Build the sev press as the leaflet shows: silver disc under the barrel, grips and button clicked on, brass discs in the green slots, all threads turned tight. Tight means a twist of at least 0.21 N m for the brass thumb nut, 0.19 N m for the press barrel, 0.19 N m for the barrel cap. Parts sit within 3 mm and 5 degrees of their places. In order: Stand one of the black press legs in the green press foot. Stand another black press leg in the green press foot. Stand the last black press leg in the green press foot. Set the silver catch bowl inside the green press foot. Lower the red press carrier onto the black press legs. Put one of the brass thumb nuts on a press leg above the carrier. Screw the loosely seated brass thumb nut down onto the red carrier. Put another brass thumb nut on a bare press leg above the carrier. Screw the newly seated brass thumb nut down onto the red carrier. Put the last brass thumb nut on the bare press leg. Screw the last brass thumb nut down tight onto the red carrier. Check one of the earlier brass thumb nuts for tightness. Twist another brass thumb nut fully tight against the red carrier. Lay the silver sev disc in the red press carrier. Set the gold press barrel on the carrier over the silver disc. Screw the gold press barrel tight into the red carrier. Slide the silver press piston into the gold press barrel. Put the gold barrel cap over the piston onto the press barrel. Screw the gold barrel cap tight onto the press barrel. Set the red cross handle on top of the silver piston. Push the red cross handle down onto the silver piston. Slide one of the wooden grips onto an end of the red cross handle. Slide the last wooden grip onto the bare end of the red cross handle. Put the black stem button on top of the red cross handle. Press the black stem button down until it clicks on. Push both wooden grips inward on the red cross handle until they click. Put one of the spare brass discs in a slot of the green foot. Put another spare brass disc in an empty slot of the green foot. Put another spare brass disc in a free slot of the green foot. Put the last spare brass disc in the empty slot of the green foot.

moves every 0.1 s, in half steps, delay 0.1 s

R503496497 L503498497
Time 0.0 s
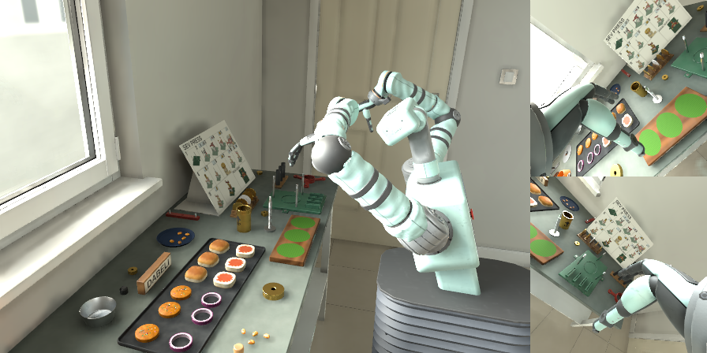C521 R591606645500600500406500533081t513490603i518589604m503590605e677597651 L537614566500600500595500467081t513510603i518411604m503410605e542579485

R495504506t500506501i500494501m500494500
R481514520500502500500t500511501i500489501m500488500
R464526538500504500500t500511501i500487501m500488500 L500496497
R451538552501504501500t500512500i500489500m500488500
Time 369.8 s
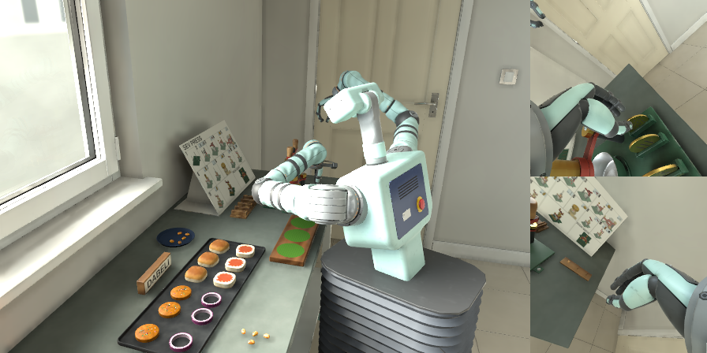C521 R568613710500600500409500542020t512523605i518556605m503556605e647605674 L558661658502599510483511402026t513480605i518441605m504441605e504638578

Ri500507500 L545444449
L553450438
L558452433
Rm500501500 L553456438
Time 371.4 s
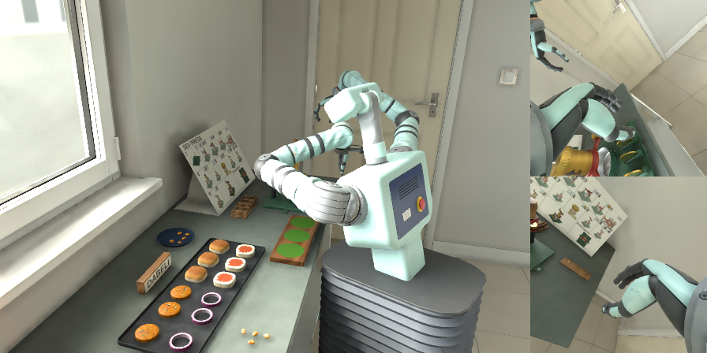C521 R568613710500600500409500542039t512513605i518565605m503566605e647605674 L577643636502599510483510402040t513487605i518434606m503434605e506622581

hold
hold
hold
hold
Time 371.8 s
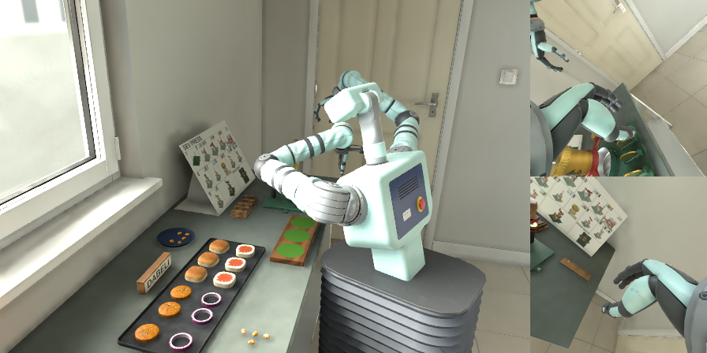C521 R568613710500600500409500543039t512513605i518565605m503566605e647605674 L577643636502599510483510402040t513487605i518434606m503434605e506622581

done
